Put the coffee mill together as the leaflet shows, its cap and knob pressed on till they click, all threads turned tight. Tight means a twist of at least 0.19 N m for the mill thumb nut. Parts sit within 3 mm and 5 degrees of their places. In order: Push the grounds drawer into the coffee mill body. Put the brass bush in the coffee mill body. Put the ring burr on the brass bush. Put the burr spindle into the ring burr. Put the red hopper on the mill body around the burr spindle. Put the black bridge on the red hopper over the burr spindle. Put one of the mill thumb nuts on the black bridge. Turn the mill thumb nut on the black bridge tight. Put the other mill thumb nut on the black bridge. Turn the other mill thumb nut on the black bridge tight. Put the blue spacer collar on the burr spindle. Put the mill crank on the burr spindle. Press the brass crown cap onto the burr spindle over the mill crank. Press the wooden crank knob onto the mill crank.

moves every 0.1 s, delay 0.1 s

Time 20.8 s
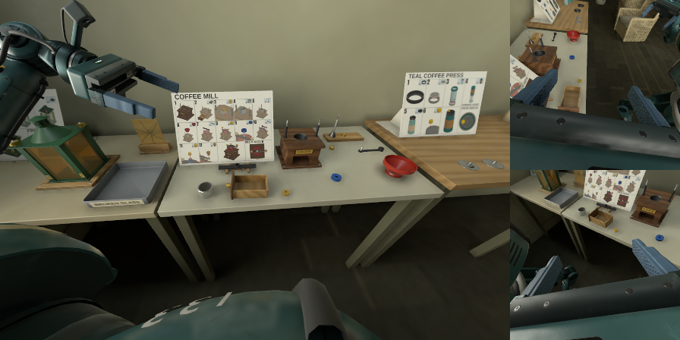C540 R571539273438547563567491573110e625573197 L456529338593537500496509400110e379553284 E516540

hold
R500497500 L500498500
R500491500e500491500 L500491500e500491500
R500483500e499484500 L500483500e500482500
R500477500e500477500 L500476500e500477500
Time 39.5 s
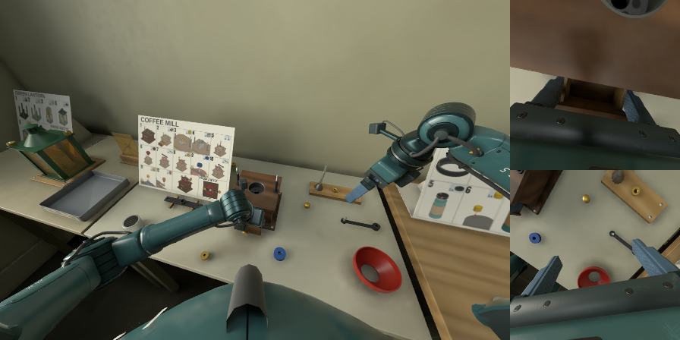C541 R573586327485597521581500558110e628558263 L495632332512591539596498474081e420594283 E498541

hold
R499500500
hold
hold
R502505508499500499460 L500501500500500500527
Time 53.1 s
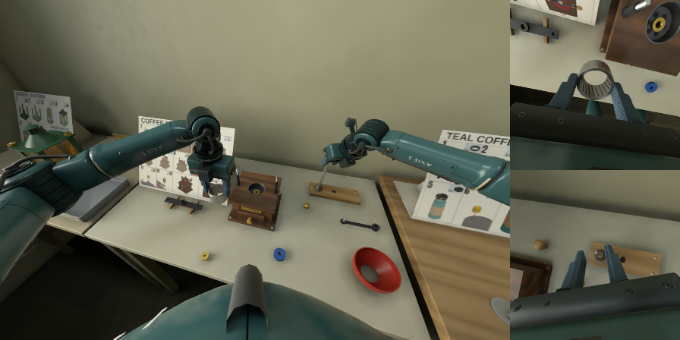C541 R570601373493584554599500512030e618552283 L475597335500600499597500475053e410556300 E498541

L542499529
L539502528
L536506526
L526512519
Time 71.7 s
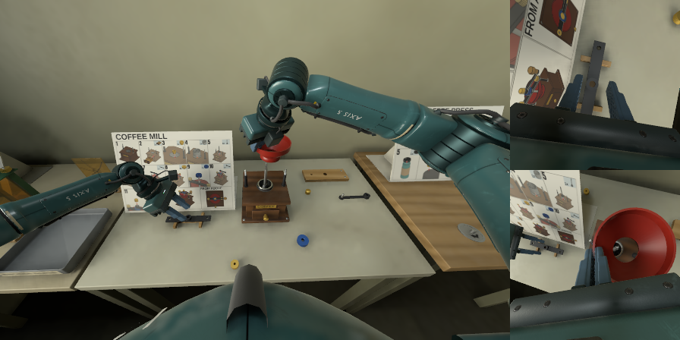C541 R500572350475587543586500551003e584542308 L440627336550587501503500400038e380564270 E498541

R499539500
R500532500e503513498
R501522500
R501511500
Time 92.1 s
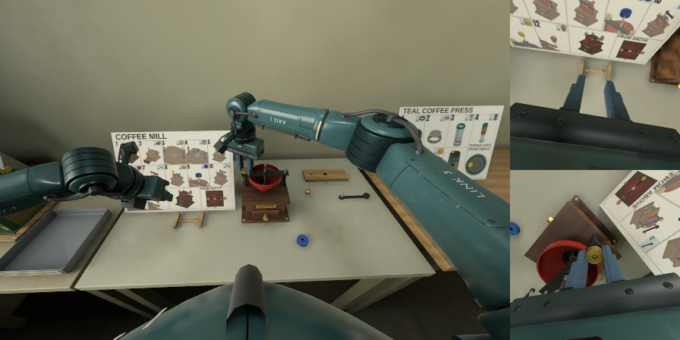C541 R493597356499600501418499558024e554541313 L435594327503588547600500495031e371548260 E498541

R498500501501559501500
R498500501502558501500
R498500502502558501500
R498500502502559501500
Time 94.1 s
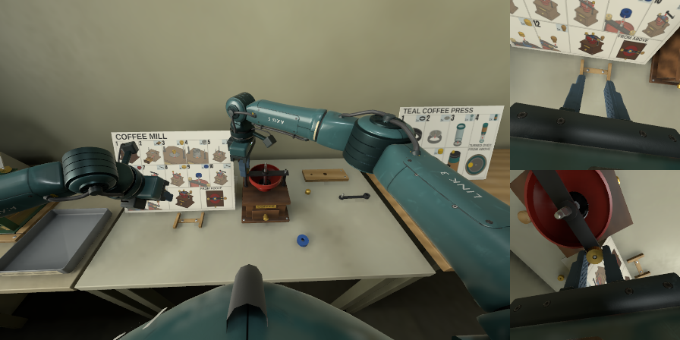C541 R493597356500600498470498405024e553541313 L435594327503588547600500495031e372548260 E498541

hold
hold
R500500501500500500510
R500500501500500500507
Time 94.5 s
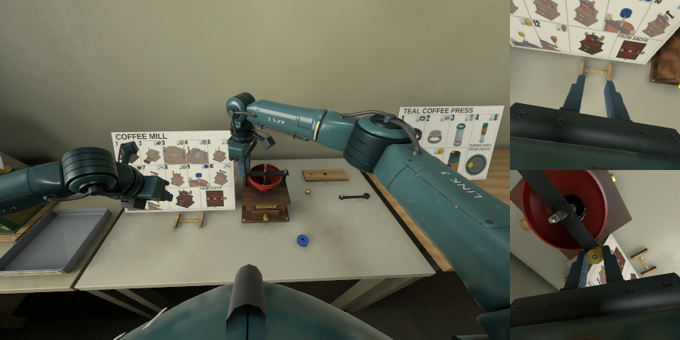C541 R493597356499600498465498406029e553541312 L435594327503588547600500495031e372548260 E498541

hold
hold
R500500500500487500500
R500500500500463500500
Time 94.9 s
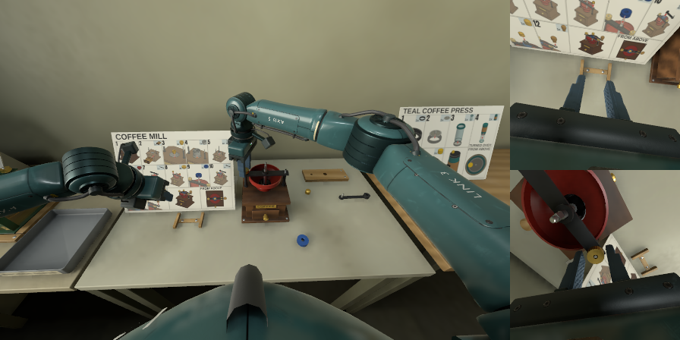C541 R493597356499600498468498405034e553541312 L435594327503588547600500495031e372548260 E498541

R500500500500447500500
R500500500500442499500
R500500500500441499500
R500500500499442499500
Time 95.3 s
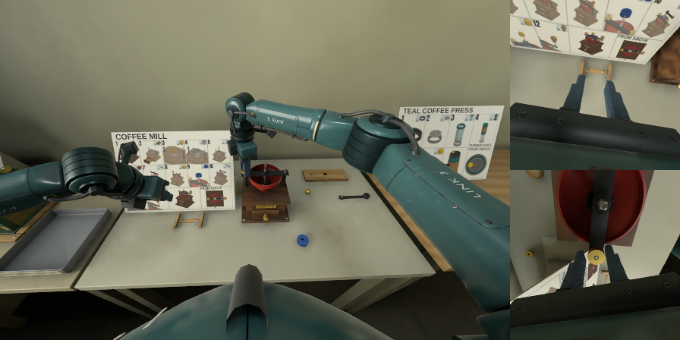C541 R493597356501600499545499411031e553541312 L435594327503588547600500495031e372548260 E498541

R500500500499442500500
R500500500499442500500
R501500500500441500500
R500500500500441500500
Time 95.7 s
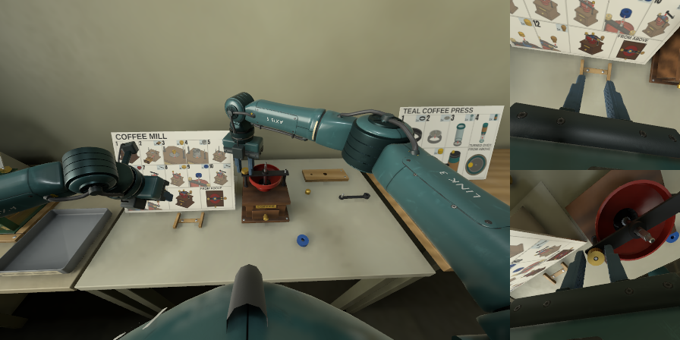C541 R493597356501600500600499490031e553541312 L435594327503588547600500495031e372548260 E498541

R500500501499441499500
R500500500499441499500
R500500500500442500500
R500500500500441500500
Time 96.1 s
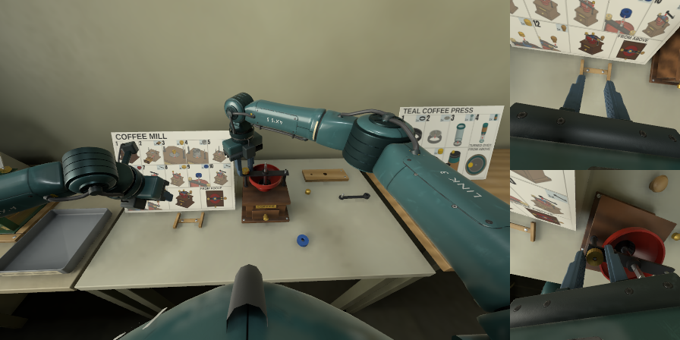C541 R493597356501600501577499564031e553541312 L435594327503588547600500495031e372548260 E498541

R500500500499442500500
R500500501499441499500
R500500501500442500500
R499500500499441500500
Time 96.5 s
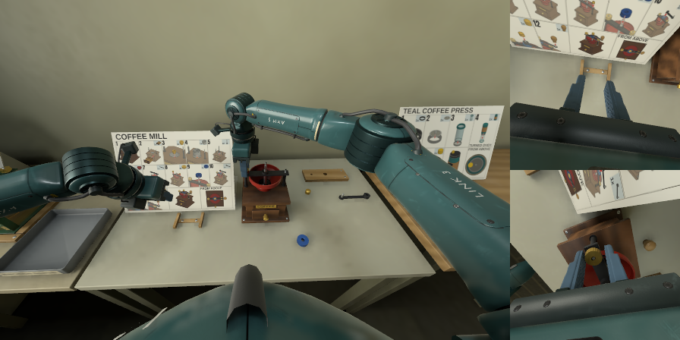C541 R493597357500600501498499600031e554541312 L435594327503588547600500495031e372548260 E498541

R500500500499441499500
R500500499500442499500
R500500500500441500500
R500500500499441500500
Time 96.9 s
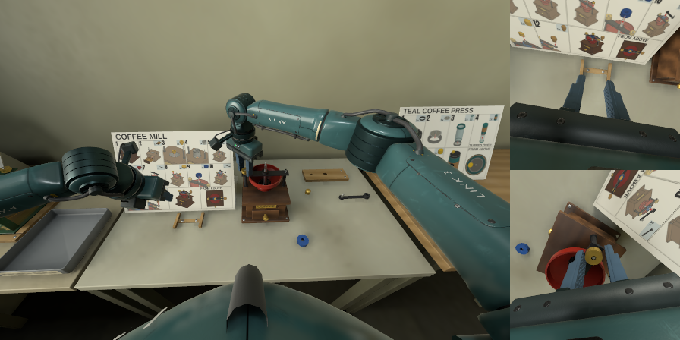C541 R493597356499600501414498551031e555541313 L435594327503588547600500495031e372548260 E498541

R500500500499442499500
R500500500499442499500
R500500500499441500500
R500500499499441500500
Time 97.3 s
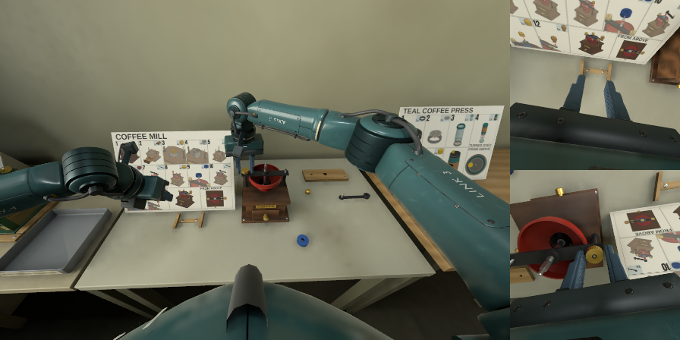C541 R493597356498600499406498465031e554541313 L435594327503588547600500495031e372548260 E498541

R500500500500455499483
R500500500500479499500
R500500500500495500500
hold
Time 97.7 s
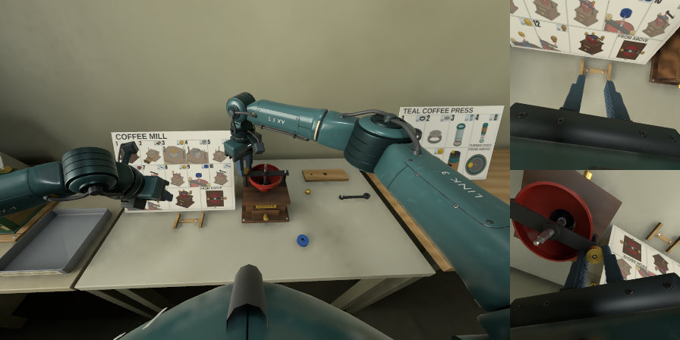C541 R493597356499600499428499430024e554541312 L435594327503588547600500495031e372548260 E498541

R500500500500514500500
R500500500500537500500
R500500500501553501500
R500500500501558501500
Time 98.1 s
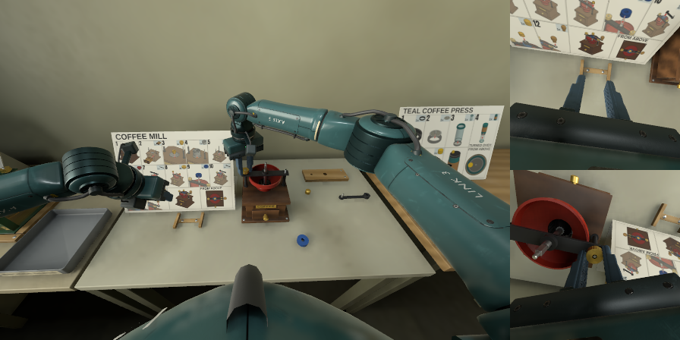C541 R493597356499600500404499472023e554541312 L435594327503588547600500495031e372548260 E498541

R500500500501559501500
R499500500500558501500
R499500500501559501500
R499500500501559501500
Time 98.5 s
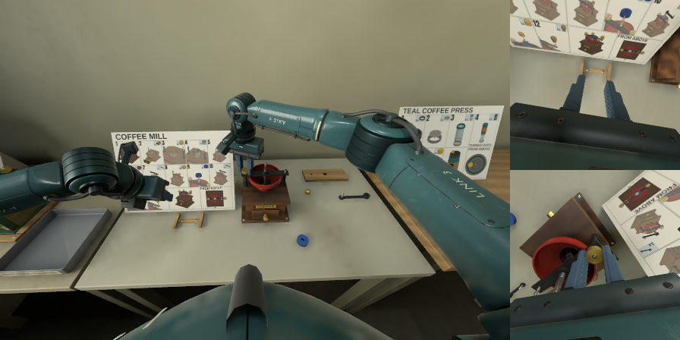C541 R493597356500600501418499557023e554541313 L435594327503588547600500495031e371548260 E498541

R498500500501559501500
R498500501501558501500
R498500501502558501500
R498500502502559501500
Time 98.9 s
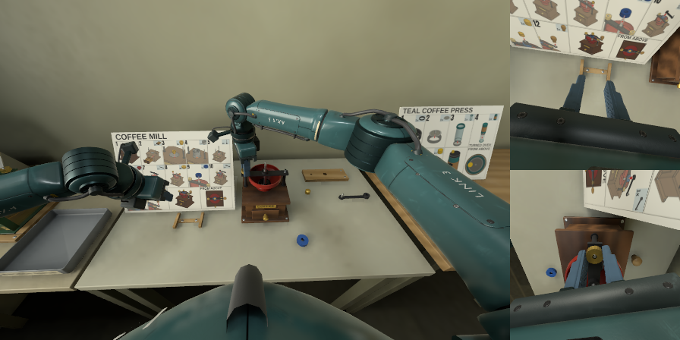C541 R493597356501600500483500598023e554541313 L435594327503588547600500495031e371548260 E498541

R498500502502559501500
R498500502502558501500
R499500502502558500500
R499500502502559500500
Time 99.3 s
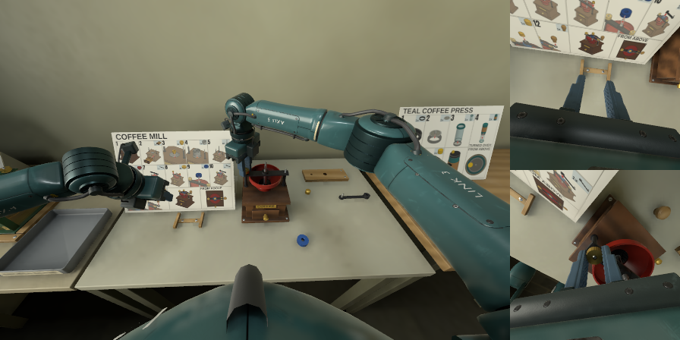C541 R493597356501600500566499575022e553541313 L435594327503588547600500495031e371548260 E498541

R499500502502559500500
R499500502502559500500
R500500502502559500500
R500500502501558500500
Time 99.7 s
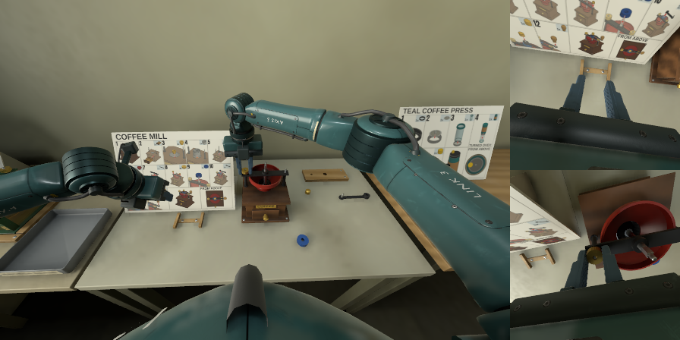C541 R493597356501600499599499483022e553541313 L435594327503588547600500495031e372548260 E498541

R500500502501558500500
R500500502501559500500
R500500502502559500500
R500500502502559500500
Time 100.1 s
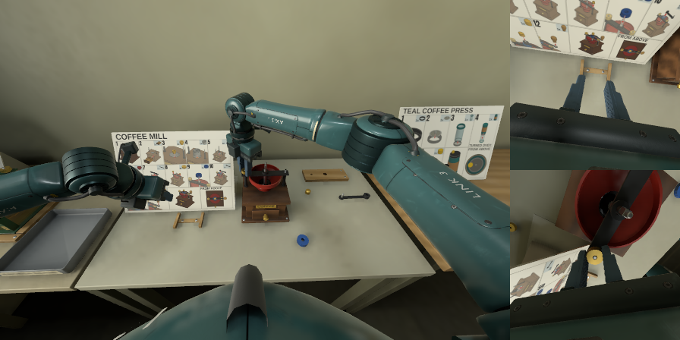C541 R493597356501600498549498413022e553541313 L435594327503588547600500495031e372548260 E498541

R500500502501559500500
R500500502501559501500
R500500502502546500500
R500500502501522500500
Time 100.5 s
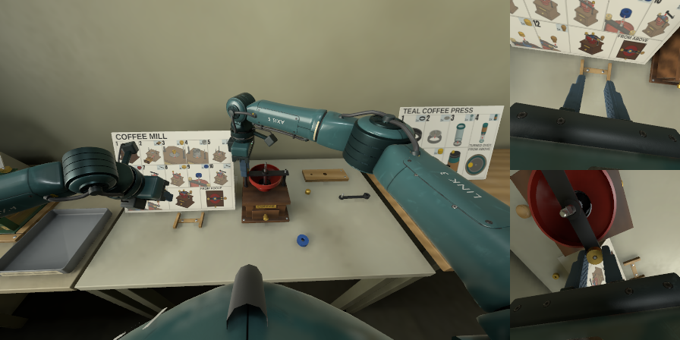C541 R493597356499600498475498403022e553541313 L435594327503588547600500495031e372548260 E498541

hold
hold
R500500501501499500510
R500500501501499500509
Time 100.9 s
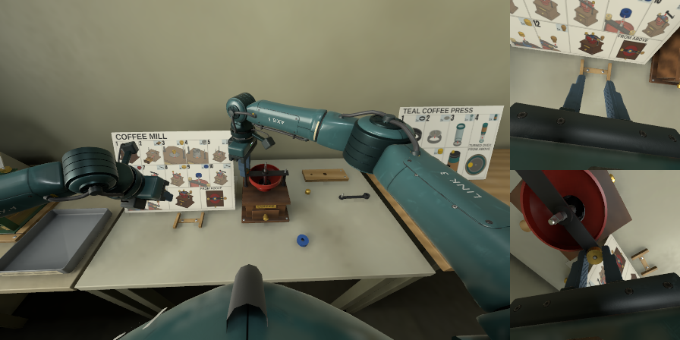C541 R493597356499600498465498406022e553541313 L435594327503588547600500495031e372548260 E498541

hold
R500500501500500500500
R500500500500496500500
R500500500500475500500
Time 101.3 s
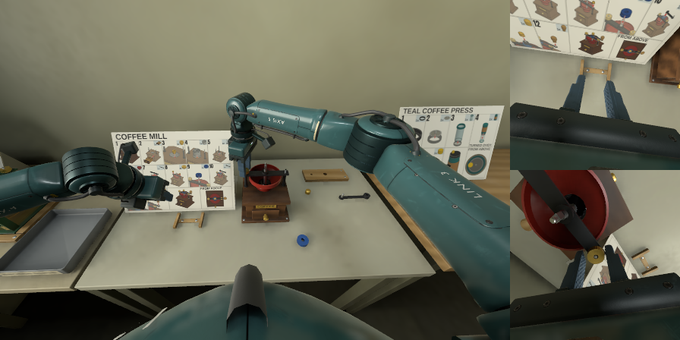C541 R493597356499600499466499406031e553541312 L435594327503588547600500495031e372548260 E498541

R500500500500453500500
R500500500499443499500
R500500500499441499500
R500500500499442500500
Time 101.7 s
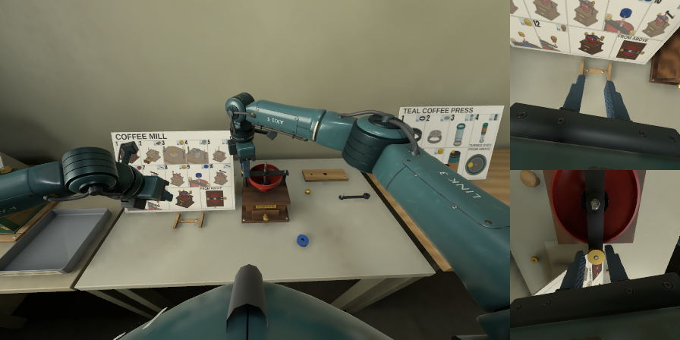C541 R493597356501600498535498406031e553541312 L435594327503588547600500495031e372548260 E498541

R500500500500442500500
R500500500500441500500
R500500500500442499500
R500500500499442499500
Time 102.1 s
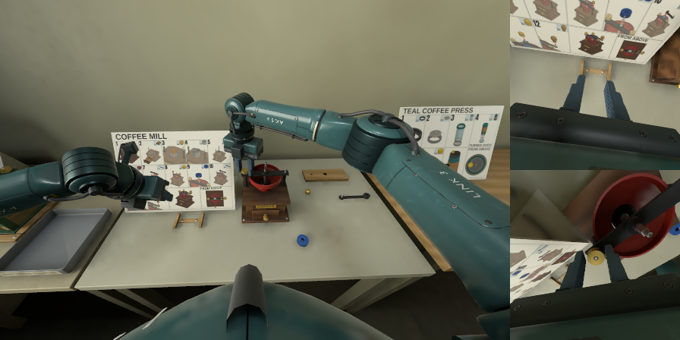C541 R493597356501600499595499469031e553541312 L435594327503588547600500495031e372548260 E498541

R500500500499441500500
R500500501499441500500
R500500501500441500500
R500500500500442500500
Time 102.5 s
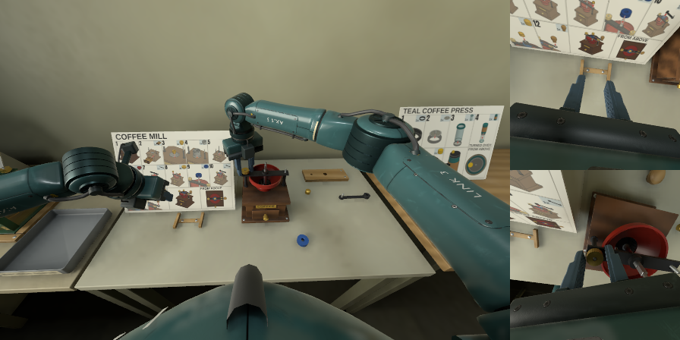C541 R493597356501600501577499564031e553541312 L435594327503588547600500495031e372548260 E498541

R500500500499442499500
R500500500499442499500
R500500500499441500500
R500500500500442500500
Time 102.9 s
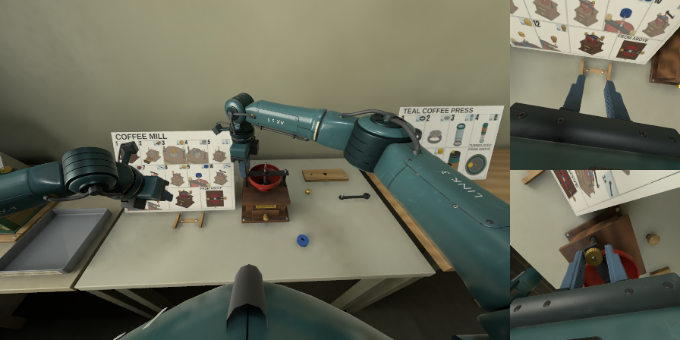C541 R493597356501600501509499600031e553541312 L435594327503588547600500495031e372548260 E498541

R500500500500442500500
R500500500499441500500
R500500500499442499500
R500500500499441499500
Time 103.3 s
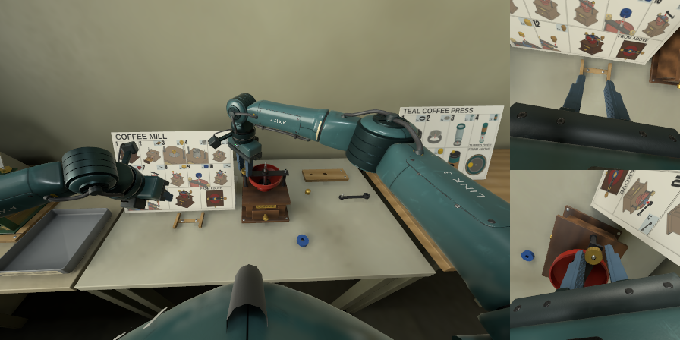C541 R493597356499600501421499561031e554541312 L435594327503588547600500495031e372548260 E498541

R499500500499442500500
R499500500499442500500
R500500500500442500500
R500500499500442500500
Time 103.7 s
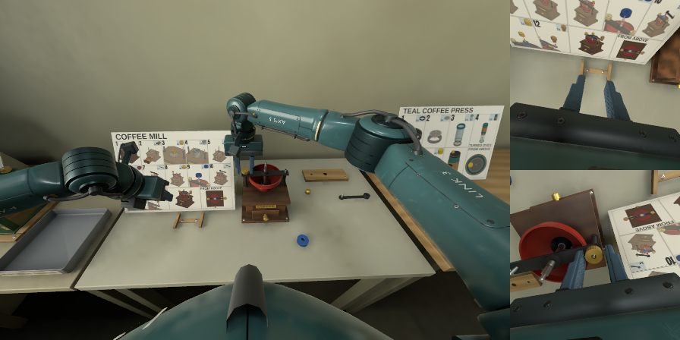C541 R492597356498600500403498476031e554541312 L435594327503588547600500495031e372548260 E498541

R501500499500445499482
R500500500500466499500
R500500500500488500500
R500500501
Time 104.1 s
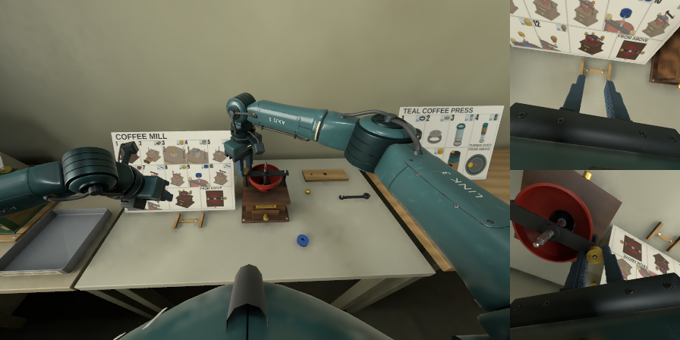C541 R493597356499600499428499431024e554541313 L435594327503588547600500495031e372548260 E498541

R500500501500505500500
R500500501500526500500
R500500501500547500500
R500500501501557500500
